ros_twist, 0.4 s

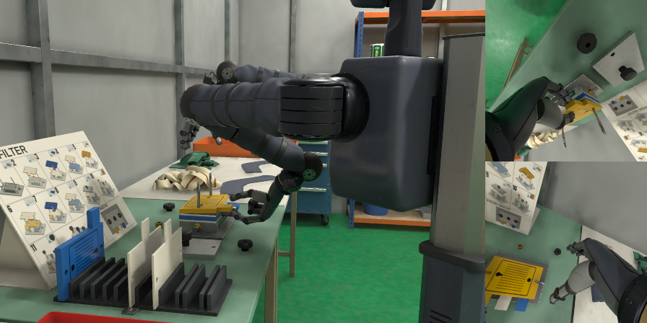R 660 86 221, -20 2 -98, 85 51 -16, 96, tips 15 -12 123, 21 106 124, 4 106 125, -13 107 122, -28 104 102. L 456 106 79, 82 57 -5, 0 10 100, 21, tips 15 -28 124, 23 -65 125, 7 -65 125, -10 -40 66, -22 -39 59. Base. Camera -500 791 398, 79 -59 -17, -59 -80 1

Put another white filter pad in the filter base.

right_twist: {linear: {x: 0.000, y: 0.000, z: 0.000}, angular: {x: 0.00, y: 0.00, z: 0.00}}
right_gripper: {position: 0.096}
right_thumb: {thumb_x: 0.000, thumb_y: 0.000, thumb_z: 0.000}
right_index: {index_x: 0.000, index_y: 0.000, index_z: 0.000}
right_middle: {middle_x: 0.000, middle_y: 0.000, middle_z: 0.000}
right_ring: {ring_x: 0.000, ring_y: 0.000, ring_z: 0.000}
right_little: {little_x: 0.000, little_y: 0.000, little_z: 0.000}
left_twist: {linear: {x: -0.020, y: 0.048, z: 0.091}, angular: {x: -0.68, y: 0.56, z: -0.14}}
left_gripper: {position: 0.021}
left_thumb: {thumb_x: 0.000, thumb_y: 0.000, thumb_z: 0.000}
left_index: {index_x: 0.000, index_y: 0.000, index_z: 0.000}
left_middle: {middle_x: -0.003, middle_y: -0.004, middle_z: 0.000}
left_ring: {ring_x: 0.000, ring_y: 0.000, ring_z: 0.000}
left_little: {little_x: 0.000, little_y: 0.000, little_z: 0.000}
cmd_vel: {linear: {x: 0.000, y: 0.000}, angular: {z: 0.000}}
